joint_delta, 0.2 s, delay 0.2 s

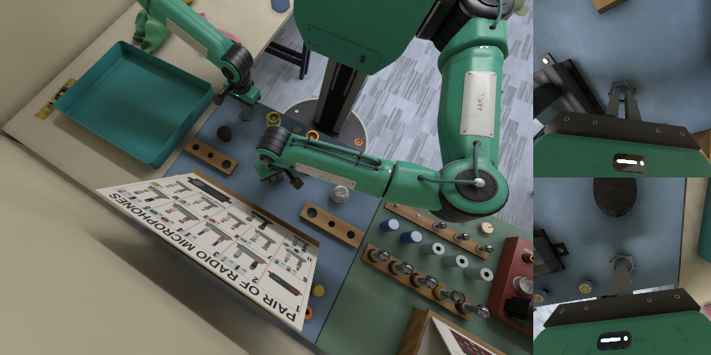R joints 98 52 -120 139 -105 71 -91, 364 -208 33, 1 0 -100, -1 -100 0, 0. L joints 87 20 -100 102 84 -80 142, 521 13 36, 0 1 -100, 86 -51 0, 11. Torso joints 581. Base. Camera 735 149 745, -26 -21 -94, -54 84 -4

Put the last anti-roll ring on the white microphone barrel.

R500500500500500500500501 L563510552521571442452504 B500500500
